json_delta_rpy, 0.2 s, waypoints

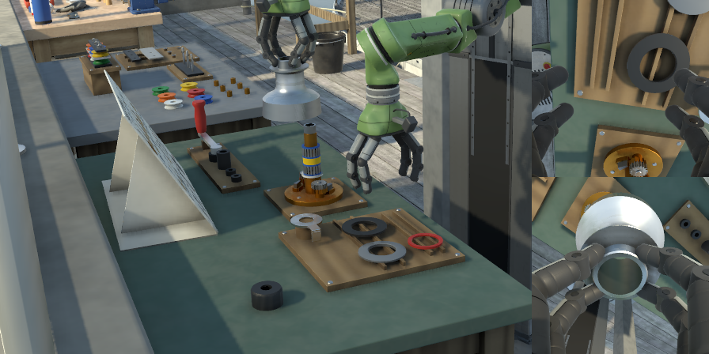R 584 13 305, 0 0 -100, 36 -93 0, 23, tips 20 -19 145, 18 20 146, -18 21 146, -18 -22 146. L 575 271 110, 0 0 -100, 98 -18 0, 87, tips 19 52 146, 18 -52 147, -18 -52 147, -18 51 147. Base. Camera 1654 1378 686, -55 -76 -34, -79 61 -7

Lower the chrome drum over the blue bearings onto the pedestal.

{"right": {"position": {"x": -11.1, "y": 25.1, "z": -0.6}, "rotation": {"roll": 0.4, "pitch": 0.2, "yaw": 0.6}, "grip": 0.07, "thumb": {"thumb_x": -2.0, "thumb_y": 28.9, "thumb_z": -15.0}, "index": {"index_x": 2.0, "index_y": -41.0, "index_z": -24.0}, "middle": {"middle_x": 2.0, "middle_y": -42.0, "middle_z": -25.0}, "ring": {"ring_x": 2.0, "ring_y": 43.0, "ring_z": -25.0}}, "left": {"position": {"x": -0.5, "y": 0.2, "z": 0.2}, "thumb": {"thumb_x": 0.0, "thumb_y": 0.1, "thumb_z": 0.0}, "index": {"index_x": 0.0, "index_y": 0.0, "index_z": -0.2}, "middle": {"middle_x": 0.0, "middle_y": 0.0, "middle_z": -0.1}, "ring": {"ring_x": 0.0, "ring_y": 0.3, "ring_z": 0.0}}, "base": {"forward": -0.1, "left": 0.0, "turn_left": 0.0}}
